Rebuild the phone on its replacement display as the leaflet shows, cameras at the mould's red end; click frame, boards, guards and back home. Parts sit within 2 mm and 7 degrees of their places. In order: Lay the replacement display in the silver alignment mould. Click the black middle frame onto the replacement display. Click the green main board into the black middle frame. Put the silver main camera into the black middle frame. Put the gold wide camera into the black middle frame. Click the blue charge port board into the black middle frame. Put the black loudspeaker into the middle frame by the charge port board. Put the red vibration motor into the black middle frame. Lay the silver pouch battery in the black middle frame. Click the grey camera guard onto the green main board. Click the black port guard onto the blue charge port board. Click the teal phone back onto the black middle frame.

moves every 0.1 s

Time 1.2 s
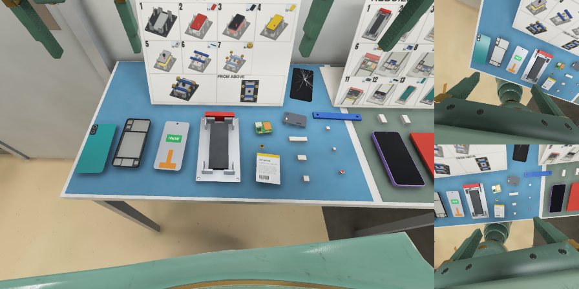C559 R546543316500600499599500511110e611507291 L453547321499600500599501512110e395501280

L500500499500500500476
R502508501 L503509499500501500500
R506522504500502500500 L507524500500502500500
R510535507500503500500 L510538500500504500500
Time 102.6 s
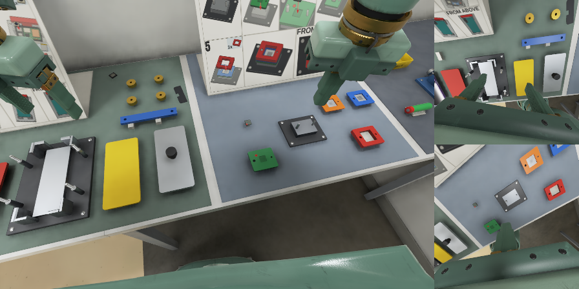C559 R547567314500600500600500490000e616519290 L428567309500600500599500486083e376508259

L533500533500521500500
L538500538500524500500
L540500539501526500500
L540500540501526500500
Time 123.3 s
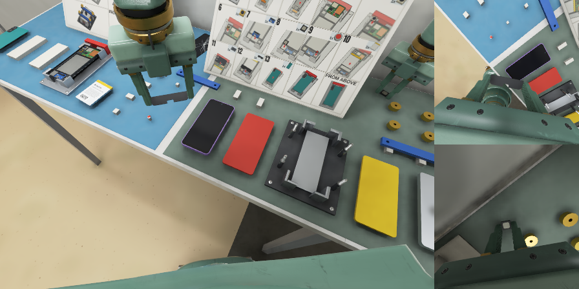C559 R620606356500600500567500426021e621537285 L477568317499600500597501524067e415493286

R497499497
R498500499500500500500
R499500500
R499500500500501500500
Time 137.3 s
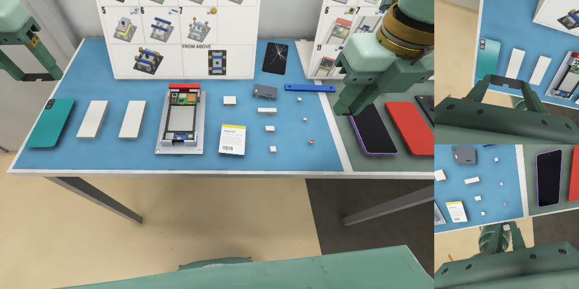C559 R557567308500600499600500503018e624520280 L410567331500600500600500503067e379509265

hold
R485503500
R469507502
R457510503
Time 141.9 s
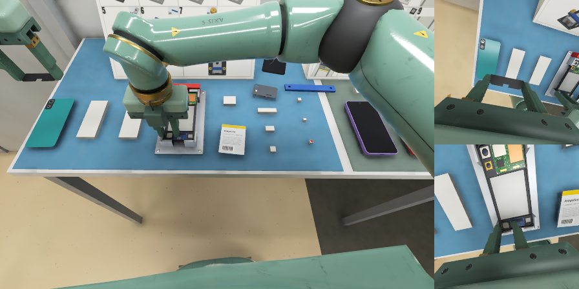C559 R472596314500600499600500501024e544534312 L410568331500600500600500503067e379509265

hold
R500500499500500500476
hold
hold
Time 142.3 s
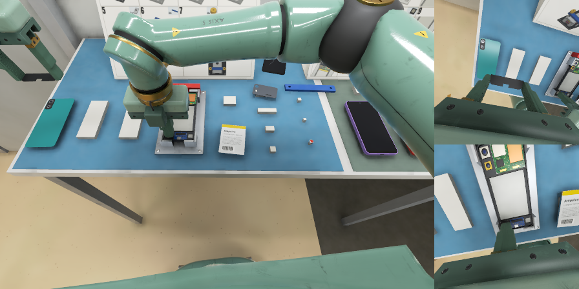C559 R472596314500600499600500501000e544534312 L410568331500600500600500503067e379509265

R500499499
R500500499
R500503499
R500507500
R499505501
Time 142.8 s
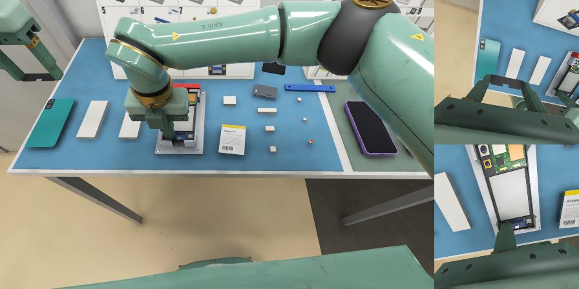C559 R472598314500600499600500501000e544535312 L410568331500600500600500503067e379509265

R498501502
R498501502
R500500501
R503500500
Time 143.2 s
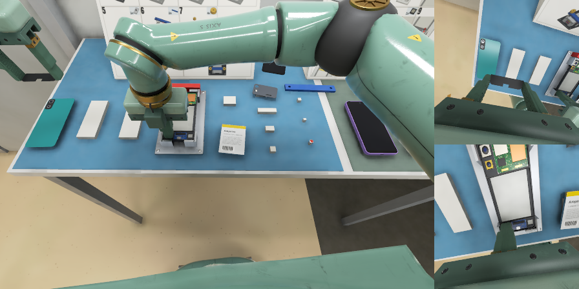C559 R471598315500600499600500501000e544535312 L410568331500600500600500503067e379509265

R505500500
R504500498
R502500495
R498500495
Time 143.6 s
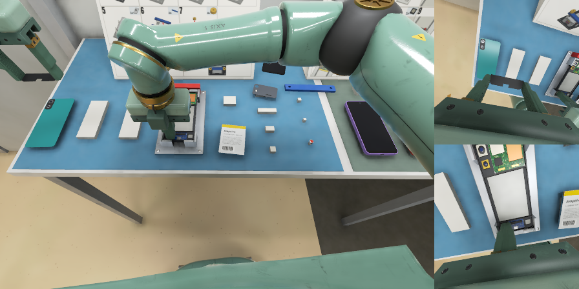C559 R472598314500600499600500501000e545535312 L410568331500600500600500503067e379509265

R496500497
R497500500
R500501501
hold
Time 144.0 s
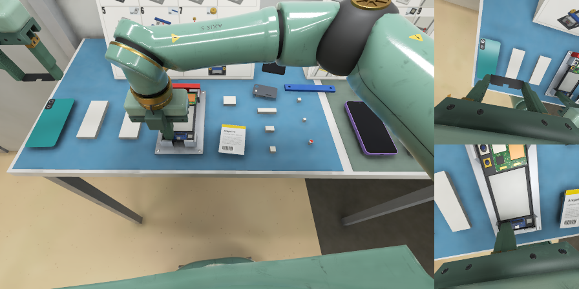C559 R472598314500600499600500501000e544535312 L410568331500600500600500503067e379509265

R501501501
hold
hold
R508488501
R517477501500500500522
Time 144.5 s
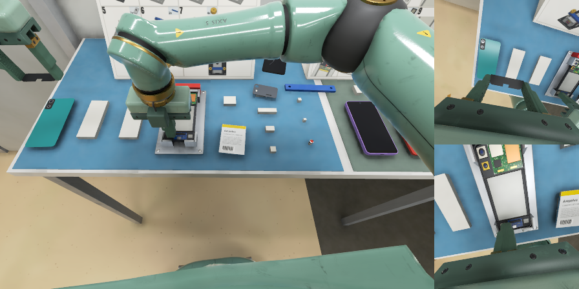C559 R474595314500600499600500501000e546534312 L410568331500600500600500503067e379509265

R532481500e533491505
R545493499
R552499499
R554499500
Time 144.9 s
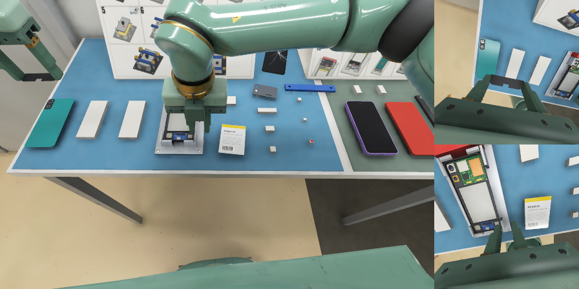C559 R493592315499600500600501501022e563531314 L410567330500600500600500503067e379509265

R554499499
R553500499499500499500
R553500500e550500487
R553500500
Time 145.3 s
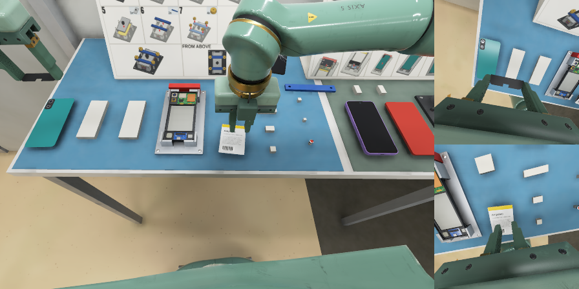C559 R515592315499600499600501501022e585530310 L410567330500600500600500503067e379508265

R554500500
R554500500
R553500499
R553500499
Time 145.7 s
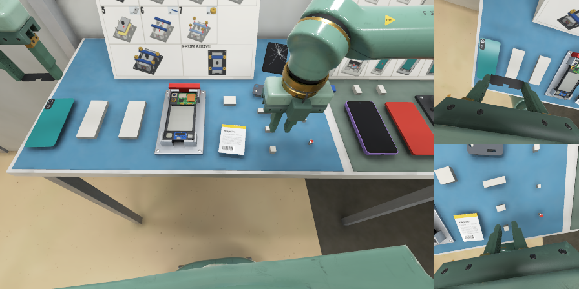C559 R538592315499600499600501501022e606529299 L410567330500600500600500503067e379508265

R553500500
R551501500
R539509500
R524515500
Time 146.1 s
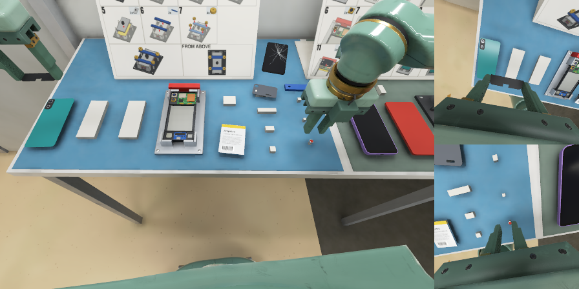C559 R556594316499600499600501501022e621529286 L410567330500600500600500503067e379509265

R511512500
R504504500
hold
hold
R498505495
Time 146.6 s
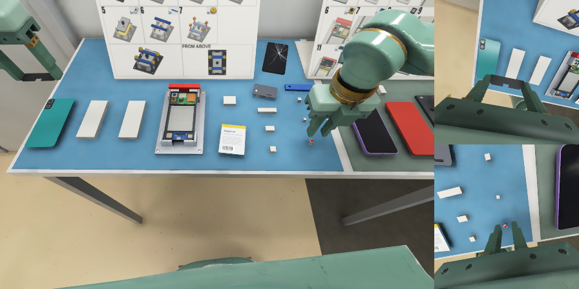C559 R558596316500600499600500501022e622530284 L410567330500600500600500503067e379508265

R497511492
R497513493
R499511496
R500506498
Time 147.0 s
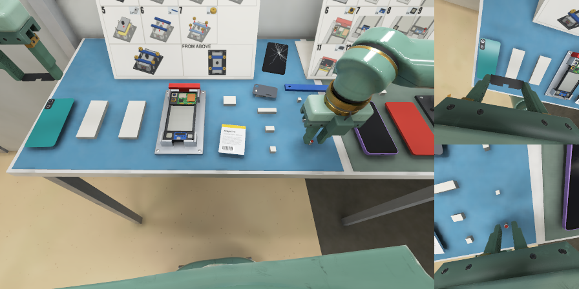C559 R557601313500600499600500501022e622532284 L410567330500600500600500503067e379508265

R500502499
hold
R500499500500500500497
hold
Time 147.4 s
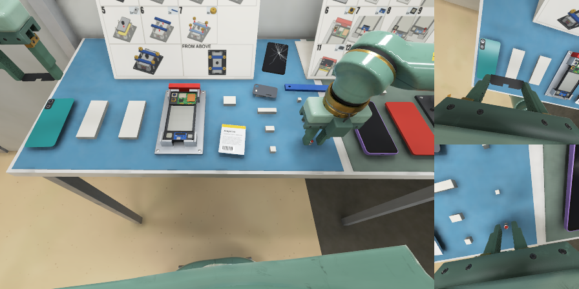C559 R557602313500600499600500501019e622533284 L410567330500600500600500503067e379508265

R500499500500500500497
hold
R500500499500500500497
hold
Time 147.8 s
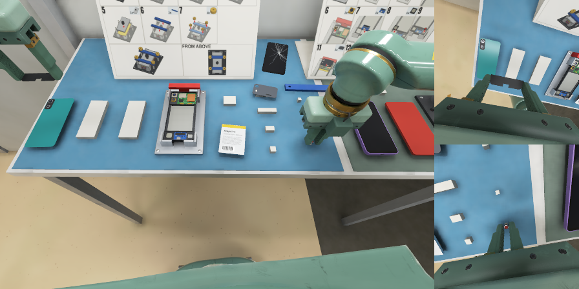C559 R557602313500600499600500501013e622533284 L410567330500600500600500503067e379508265

R500500499500500500497
hold
R500499500500500500497
hold
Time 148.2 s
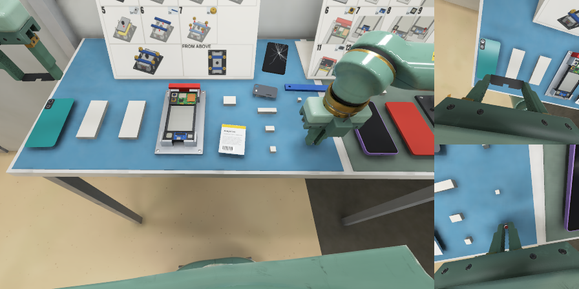C559 R557602313500600499600500501008e622533284 L410567330500600500600500503067e379508265

hold
hold
R500488499
R497477500
R484475500
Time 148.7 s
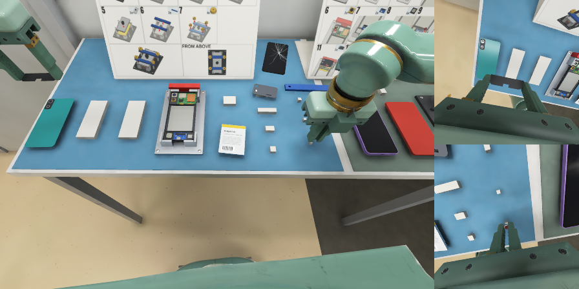C559 R557597313500600499600500501008e622531284 L410567330500600500600500503067e379508265

R468480500
R455489501
R448496502
R446499501
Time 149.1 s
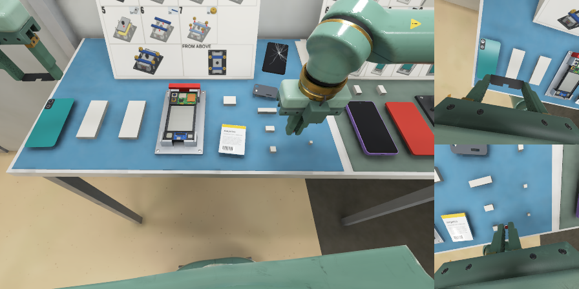C559 R539592313501600499600499501008e609529297 L410567330499600500600501503067e379508265

R446500501
R446500501
R445500501
R445500501
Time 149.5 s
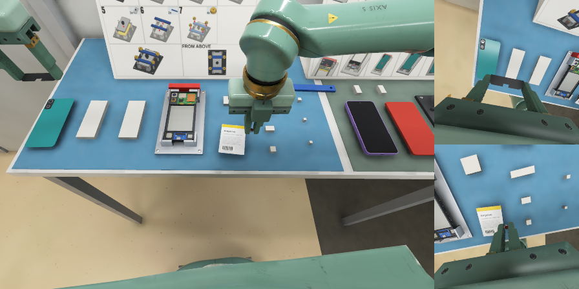C559 R516592314501600499600499501008e588530309 L410567330499600500600501503067e379508265

R446500501
R446500501
R447501501
R455504501
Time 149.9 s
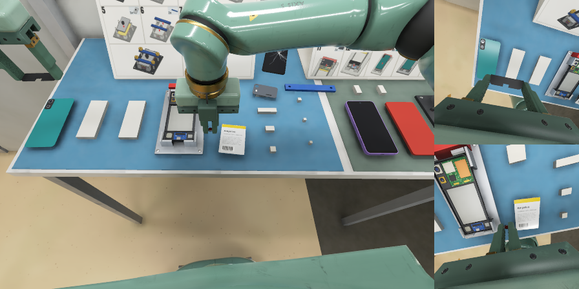C559 R493592314501600498600499501008e565530314 L410567330499600500600501503067e379508265

R466507501e467509500
R481506501
hold
hold
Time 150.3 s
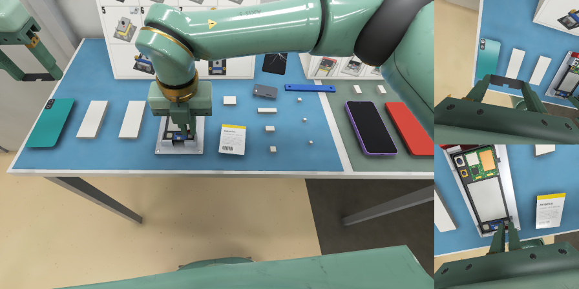C559 R484594314501600498600499501008e556533314 L410568331500600500600500503067e379509265

hold
R501505500
R501510500
hold
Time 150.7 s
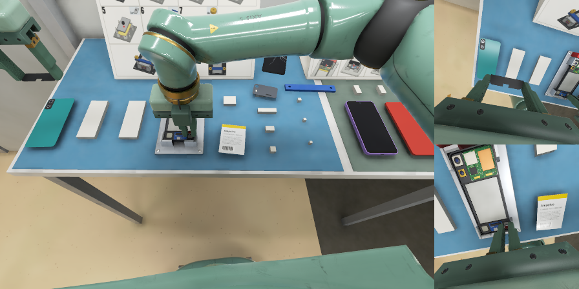C559 R484596314500600498600500501008e556534314 L410568331500600500600500503067e379509265

R500502500500501500505
hold
R500500499
hold
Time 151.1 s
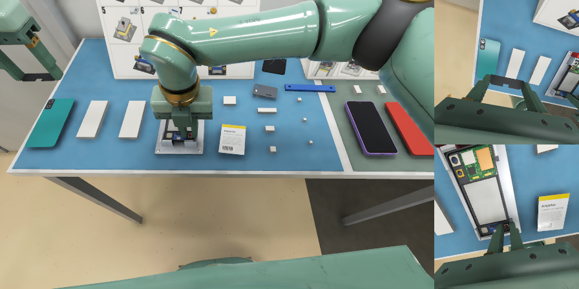C559 R484597314500600498600500500013e556534313 L410567331500600500600500503067e379509265

hold
hold
R500498500
R500497500
R498497499
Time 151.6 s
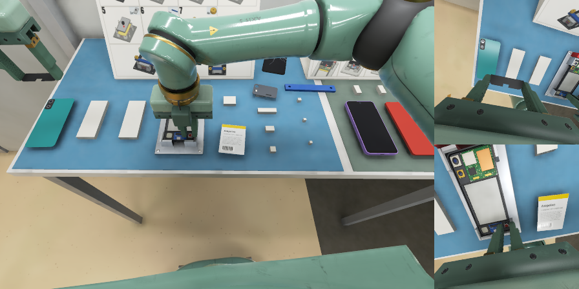C559 R484596315500600498600500500013e556534313 L410567331500600500600500503067e379509265

R496499499
hold
hold
hold
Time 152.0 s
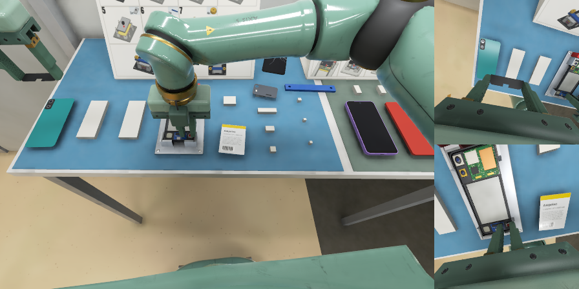C559 R483596314500600498600500500013e555534313 L410567331500600500600500503067e379509265

R500499499501500500486
hold
hold
hold
R500502500
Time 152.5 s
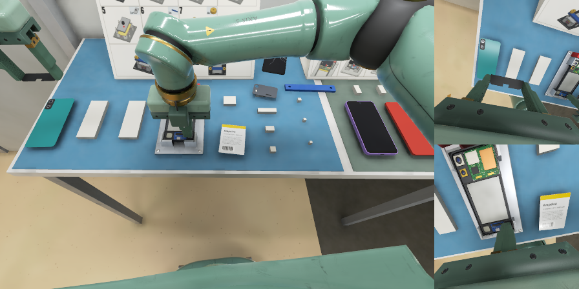C559 R483596314500600499600500500000e555534313 L410567331500600500600500503067e379509265

R500506500
R501506500
R502503502
R503502502
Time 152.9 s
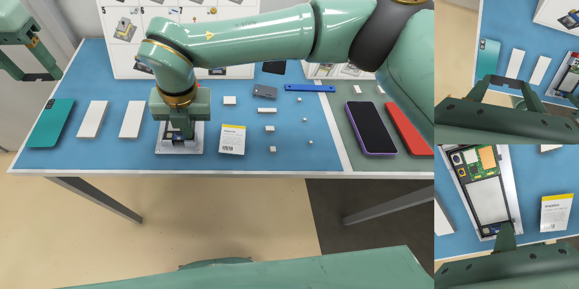C559 R483598315500600499600500500000e555535314 L410567331500600500600500503067e379509265

hold
R501502501
R498502501
R497502500
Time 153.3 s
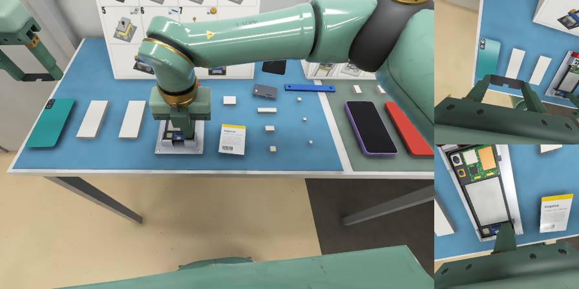C559 R483598315500600499600500500000e555535314 L410567331500600500600500503067e379509265

R497502497
R499502495
R502502496
R503502498
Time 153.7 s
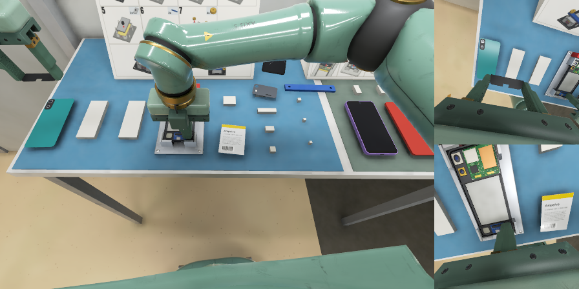C559 R482598314500600500600500500000e555535313 L410568331500600500600500503067e379509265

R502502500
R500502501499500500500
hold
hold
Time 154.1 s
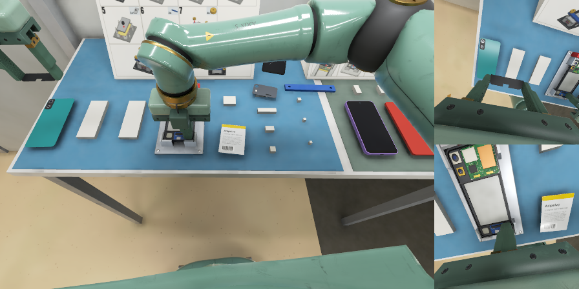C559 R483598315500600499600500500000e555535313 L410567331500600500600500503067e379509265

R500501500
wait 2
R505488500
R513478501500501500540
R528481501500503500540
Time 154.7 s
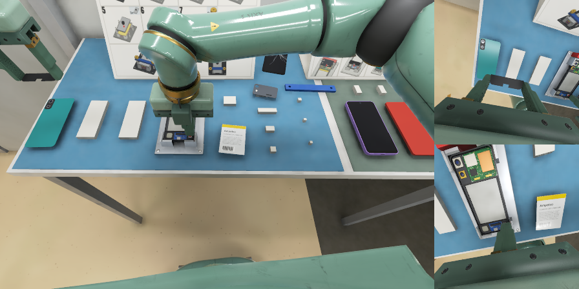C559 R485594315500600499600500500000e558532313 L410568330500600500600500503067e379509265

R542492501500505500540e542498499
R549499501500506500540e548503496
R547502501499506500534
R535508501499504500500
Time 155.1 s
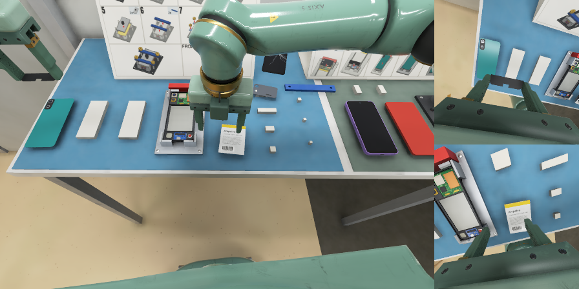C559 R504592316499600499600500492074e576532312 L410567330500600500600500503067e379508265

R522514500500503499500
R510511500
hold
hold
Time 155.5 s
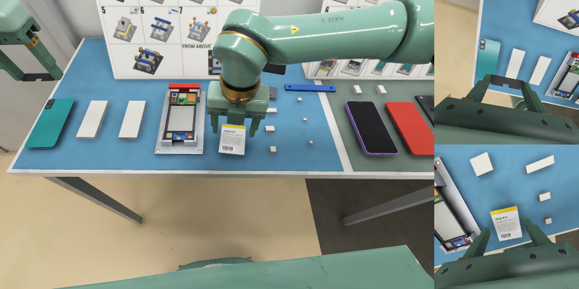C559 R509596316500600499599500489074e582534311 L410567330500600500600500503067e379509265

hold
R500506497
R500512494
R500513495
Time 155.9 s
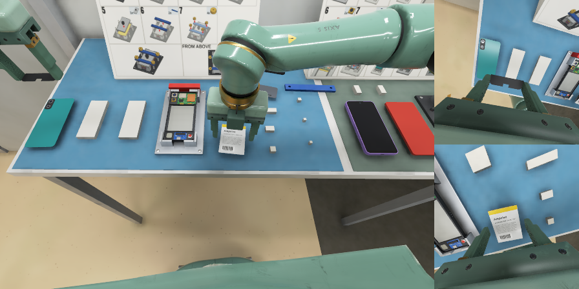C559 R509599314500600499599500489074e581535311 L410567330500600500600500503067e379508265

R500510497
R500506499
hold
hold
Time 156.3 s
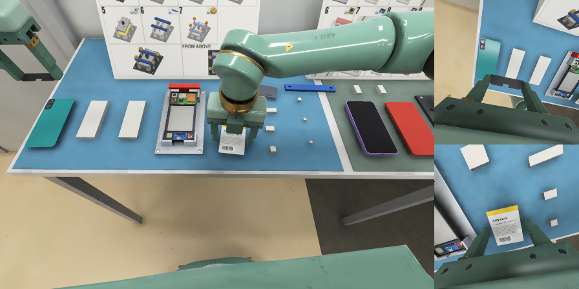C559 R509602314500600499599500489074e581537311 L410567330500600500600500503067e379508265

R500500499500500500497
hold
R500500500500500500497
R500499500
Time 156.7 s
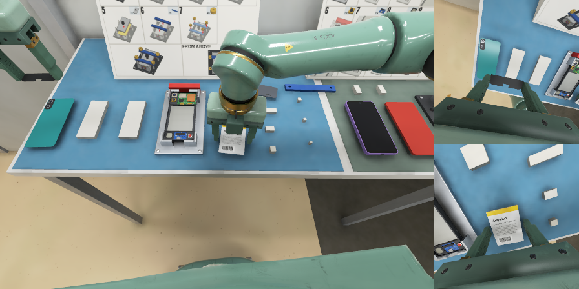C559 R509602314500600499599499489068e581537311 L410567330500600500600500503067e379508265

R500499499500500500497
hold
R501500500500500500497
hold
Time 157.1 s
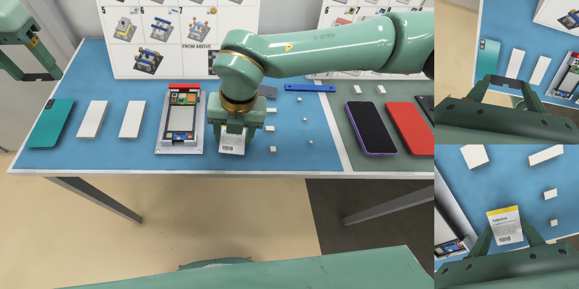C559 R509602314500600499599499489062e581537311 L410567330500600500600500503067e379509265

R500499499500500500497
R500499499
R500499499500500500497
hold
hold
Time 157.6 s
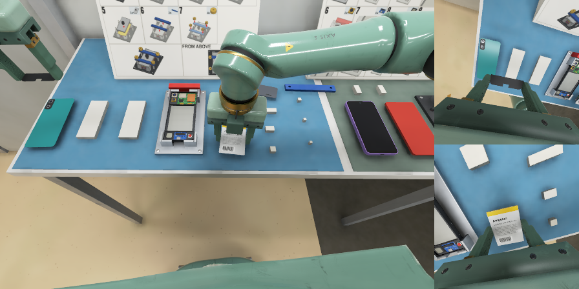C559 R509602314500600499599499489059e581537311 L410567330500600500600500503067e379508265

R500488500500500500496
R498477501
R487475505500499500500
R473480511500497500500
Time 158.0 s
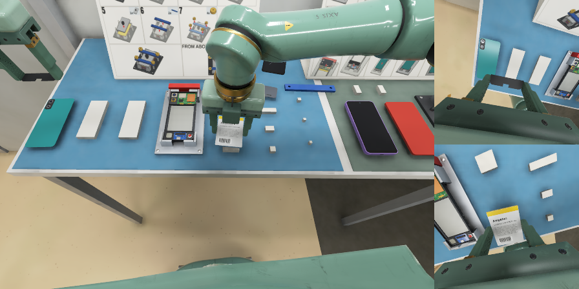C559 R506594316500600499600499490059e579533312 L410567331499600500600501503067e379509265

R461488517500496500500
R455495520501496501500
R453499521501495501500
R454501520501495501500e452504500
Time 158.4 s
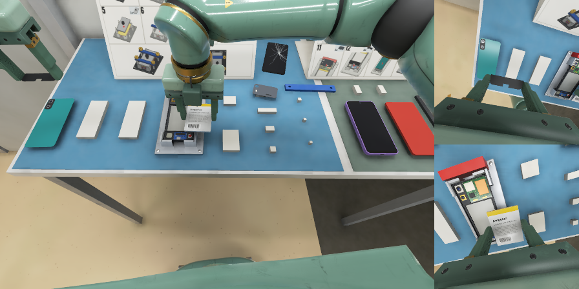C559 R487592324500600498600499497059e561530314 L410567330499600500600501503067e379508265

R463505516501496500500
R473509512501497500500
R486507506
hold
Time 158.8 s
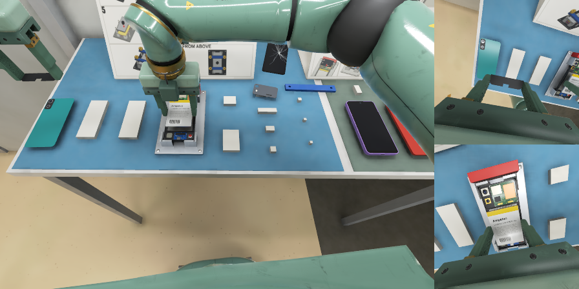C559 R477594328501600499600499500059e547532312 L410567330500600500600500503067e379508265

hold
hold
R500506500
R501510499
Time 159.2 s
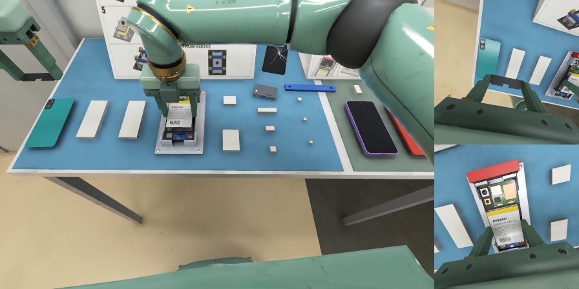C559 R477596328500600499600500501059e547533312 L410567330500600500600500503067e379508265

R501508499
R501502499500500501514
R500500499500501500505
hold
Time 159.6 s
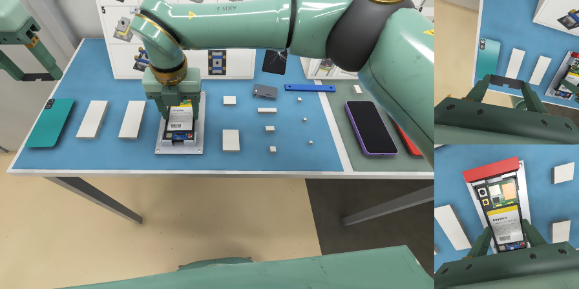C559 R477598328500600499600500500064e548534313 L410567330500600500600500503067e379508265

R500500500500500500500
hold
hold
R500499499
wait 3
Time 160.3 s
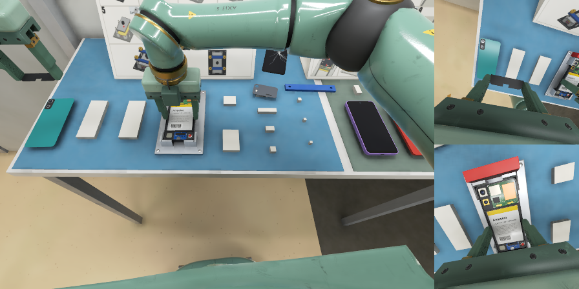C559 R477598328500600499600500500064e548534312 L410567330500600500600500503067e379508265

R500497500
R500495500
R500496499
hold
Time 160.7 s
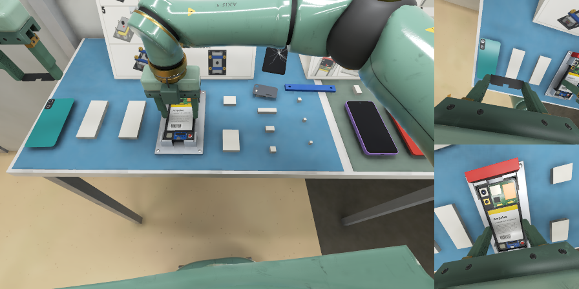C559 R477596328500600499600500500064e548533313 L410567330500600500600500503067e379508265

hold
R500499499501500500460
R500499499501500500460
R501499500500500500460
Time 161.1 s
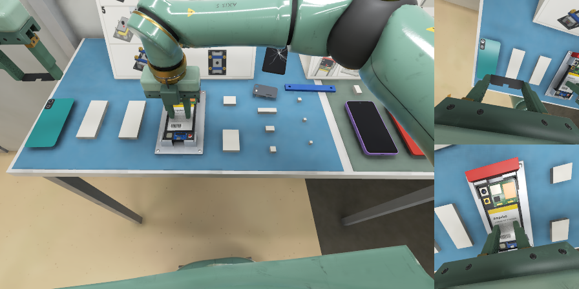C559 R477596328500600500600500500019e548533313 L410567330500600500600500503067e379508265

R501499500500500500471
hold
hold
R500500499
R500503499
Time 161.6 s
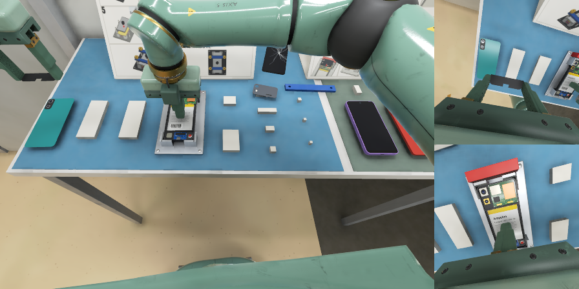C559 R477596328500600500600500500000e548533313 L410567330500600500600500503067e379508265

R500506500
R501504501
R503501502
hold
